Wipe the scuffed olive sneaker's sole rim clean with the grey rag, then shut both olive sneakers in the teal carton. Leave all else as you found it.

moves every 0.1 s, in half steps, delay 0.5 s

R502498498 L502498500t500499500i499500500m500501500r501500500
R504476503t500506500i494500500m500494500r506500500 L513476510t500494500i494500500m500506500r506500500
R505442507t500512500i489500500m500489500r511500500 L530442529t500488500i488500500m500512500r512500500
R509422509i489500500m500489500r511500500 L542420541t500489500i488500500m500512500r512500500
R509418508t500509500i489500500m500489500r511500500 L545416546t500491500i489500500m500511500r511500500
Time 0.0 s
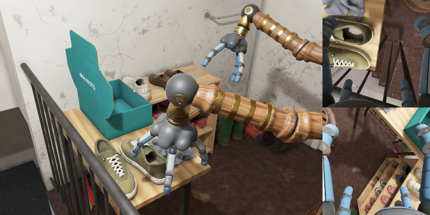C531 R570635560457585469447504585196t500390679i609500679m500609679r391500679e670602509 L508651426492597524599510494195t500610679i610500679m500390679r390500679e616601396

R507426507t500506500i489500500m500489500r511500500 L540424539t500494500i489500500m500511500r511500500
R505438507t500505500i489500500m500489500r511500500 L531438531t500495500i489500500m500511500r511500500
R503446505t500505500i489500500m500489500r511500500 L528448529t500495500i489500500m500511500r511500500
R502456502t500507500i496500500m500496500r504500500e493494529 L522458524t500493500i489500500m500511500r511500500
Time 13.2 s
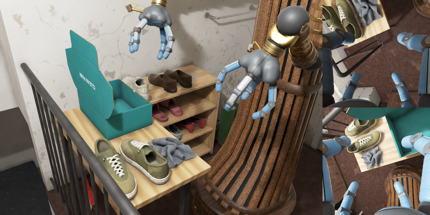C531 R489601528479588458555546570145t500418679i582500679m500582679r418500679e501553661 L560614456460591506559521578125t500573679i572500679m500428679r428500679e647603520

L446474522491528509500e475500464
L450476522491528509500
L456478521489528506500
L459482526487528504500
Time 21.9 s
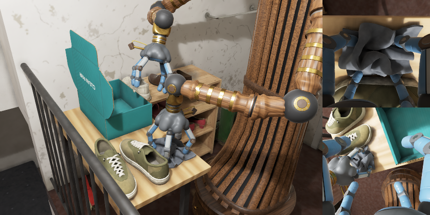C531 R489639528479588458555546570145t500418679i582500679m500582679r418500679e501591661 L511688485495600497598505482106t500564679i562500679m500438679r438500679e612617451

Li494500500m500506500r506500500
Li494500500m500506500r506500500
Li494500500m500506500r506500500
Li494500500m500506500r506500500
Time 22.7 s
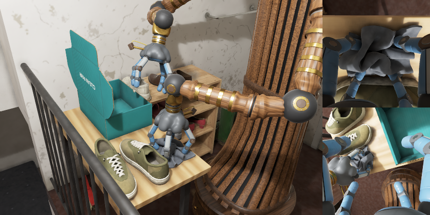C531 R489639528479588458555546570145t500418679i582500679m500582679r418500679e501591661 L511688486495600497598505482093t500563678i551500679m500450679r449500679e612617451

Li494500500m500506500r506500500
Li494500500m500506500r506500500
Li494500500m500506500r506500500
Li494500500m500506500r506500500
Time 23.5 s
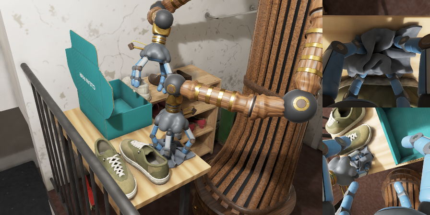C531 R489639528479588458555546570145t500418679i582500679m500582679r418500679e501591661 L511688486495600497598505482080t500563678i538500679m500463679r463500679e612617451

Li494500500m500505500r505500500
Li494500500m500506500r506500500
Li494500500m500506500r506500500
Li493500499m500506499r506500499
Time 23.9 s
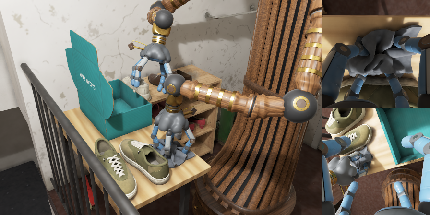C531 R489639528479588458555546570145t500418679i582500679m500582679r418500679e501591661 L511688486495600497598505482073t500563678i530500679m500470679r470500679e612617451

Li492500499m500507499r507500499
Li492499499m500507499r507500499
Li492499499m500507499
Li494499498m500508498r508499498
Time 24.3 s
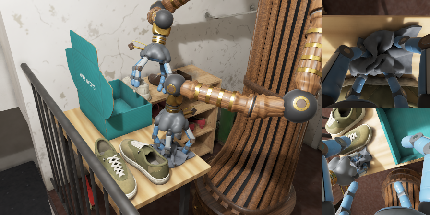C531 R489639528479588458555546570145t500418679i582500679m500582679r418500679e501591661 L511688486495600497598505482068t500563678i525500680m500475680r475500680e612617451

Li496499497m500503498r509499498
Lt500495499i487498493m500512494r511498494
Lt500484497i472498484m500526484r526498484
Lt500473493i459498472m500539473r537498472
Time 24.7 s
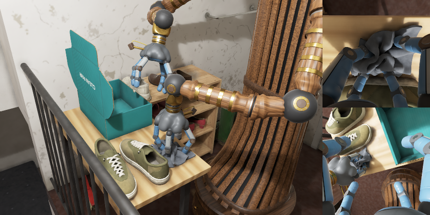C531 R489639528479588458555546570145t500418679i582500679m500582679r418500679e501591661 L511688486495600497598505482065t500563678i521501681m500478680r479501680e612617451

Lt500473492i457497468m500541469r540497469
Lt500481494i456495469m500541471r542495470
Lt500488496i455494469m501540471r543493470
Lt500490497m501540471
Lt500489496i454493467m501541469r546492468
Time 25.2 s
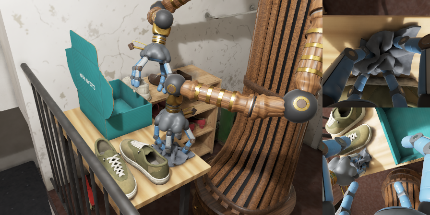C531 R489639528479588458555546570145t500418679i582500679m500582679r418500679e501591661 L511688486494600497598505482051t500554677i517504679m500483679r483504679e613618451

Li453493466m501542468r547492467
Lt500489496i450492467m501543467r548492466
Lt500489496i447492467m501544467r549492465
Lt500488495i445492466m501547467r552492465
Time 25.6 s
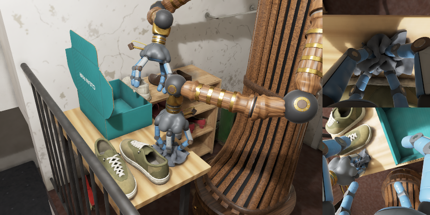C531 R489639528479588458555546570145t500418679i582500679m500582679r418500679e501591661 L510689486493600498598506482030t500538673i515507679m499488678r484508679e613618451

Lt500488495i445492463m502551467r556492465
Lt500488495i445492460m503552465r559492462
Lt500488495m503553462r560491459
Lr559490458
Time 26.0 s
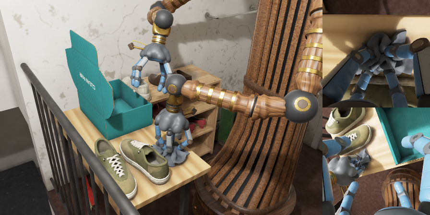C531 R489639528479588458555546570145t500418679i582500679m500582679r418500679e501591661 L510688486493600498598506482027t500536673i514508682m499489680r484508682e613618451

Lr559489458
hold
Lm501550462
Lt500487494
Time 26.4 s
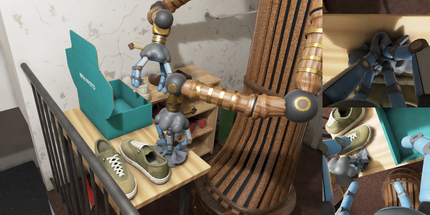C531 R489639528479588458555546570145t500418679i582500679m500582679r418500679e501591661 L510687485493600497598507482021t500533673i513510685m499492683r484511685e613618451

hold
hold
hold
hold
L506512501502500500500
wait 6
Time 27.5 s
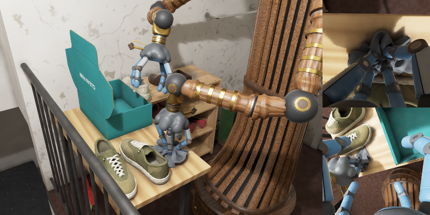C531 R489639528479588458555546570145t500418679i582500679m500582679r418500679e501591661 L510687485492600498598507482021t500533673i514510685m499492683r485511685e613618451

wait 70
Le502510514
Le507524532
Le511532544
Le510532550
L504512501e510530552
Le508530552
Le506528550
Le507524548
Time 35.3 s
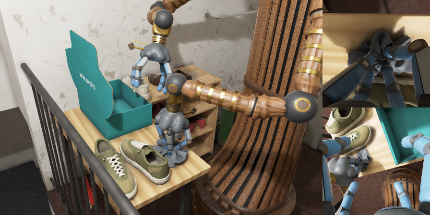C531 R489639528479588458555546570145t500418679i582500679m500582679r418500679e501591661 L510687485493600498598507482021t500533673i514510685m499492683r485511685e615622456

Le505522547
Le505520547
Le503518545
Le501514543
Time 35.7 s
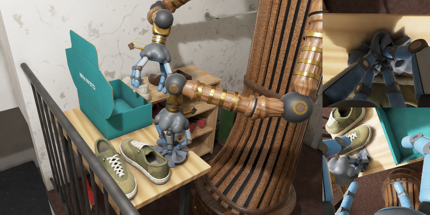C531 R489639528479588458555546570145t500418679i582500679m500582679r418500679e501591661 L510687485493600498598507482021t500533673i514511685m499492683r485511685e617628466

Le502514541
Le502512539
Le500510536
Le501508535
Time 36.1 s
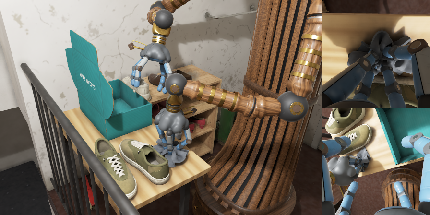C531 R489639528479588458555546570145t500418679i582500679m500582679r418500679e500591661 L510687485493600498598507482021t500533673i514511685m499492683r485511685e618632476

Le499508530
Le499508530
Le500506528
Le500506526
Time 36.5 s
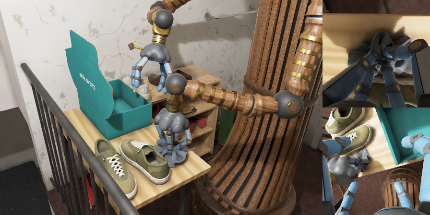C531 R489639528479588458555546570145t500418679i582500679m500582679r418500679e500591660 L510687485493600498598507482021t500533673i514511685m499492683r485511685e618634484

Le498504524
Le498504522
Le498504522
hold
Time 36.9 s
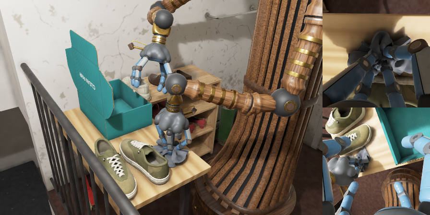C531 R489639528479588458555546570145t500418679i582500679m500582679r418500679e500591660 L510687485493600498598507482021t500533673i514511685m499492683r485511685e618635490

Le499502518
hold
Le499502520
hold
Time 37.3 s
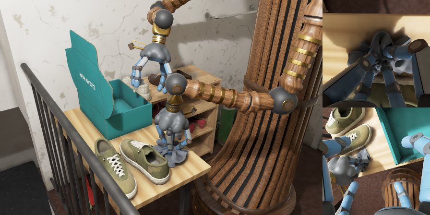C531 R489639528479588458555546570145t500418679i582500679m500582679r418500679e500591660 L510687485493600498598507482021t500533673i514511685m499492683r485511685e618636494

Le499502518
hold
Le499502518
hold
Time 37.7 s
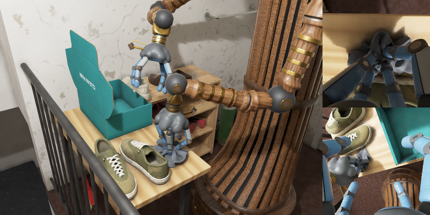C531 R489639528479588458555546570145t500418679i582500679m500582679r418500679e500591660 L510687485493600498598507482021t500533673i514511685m499492683r485511685e617636498

Le497502516
hold
Le497500516
hold
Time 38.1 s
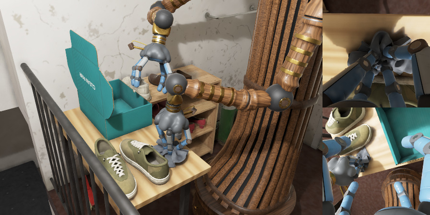C531 R489639528479588458555546570145t500418679i582500679m500582679r418500679e500591660 L510687485493600498598507482021t500533673i514511685m499492683r485511685e617637501

Le498500514
hold
Le498502514
hold
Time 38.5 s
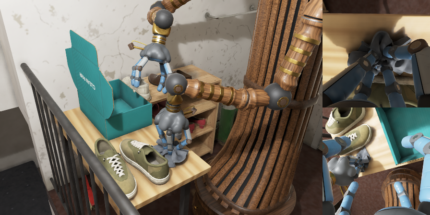C531 R489639528479588458555546570145t500418679i582500679m500582679r418500679e500591660 L510687485493600498598507482021t500533673i514511685m499492683r485511685e616637504

Le497500516
hold
Le498500514
hold
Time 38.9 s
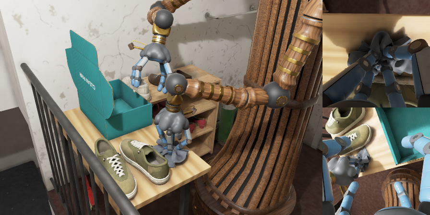C531 R489639528479588458555546570145t500418679i582500679m500582679r418500679e500591660 L510687485493600498598507482021t500533673i514511685m499492683r485511685e616637506

Le498500514
hold
L508508499e502500514
L528478488498500510500e538508506
